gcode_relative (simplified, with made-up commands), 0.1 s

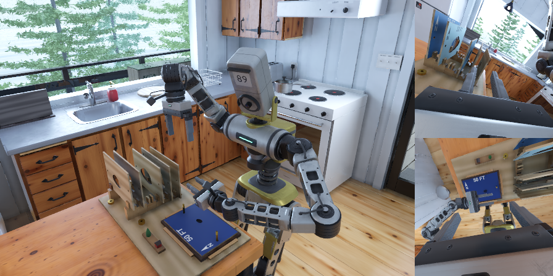R 426 -12 392, 3 14 -99, 0 -99 -14, 110. L 384 -9 176, 0 -100 0, -97 0 25, 32. Base. Camera 927 770 802, -56 -71 -42, -77 63 -3

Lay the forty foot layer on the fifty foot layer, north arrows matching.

T2 G91 G1 X-6.5 Y-23.5 Z-1.7 A0.3 B-3.8 C0.0 S31.9
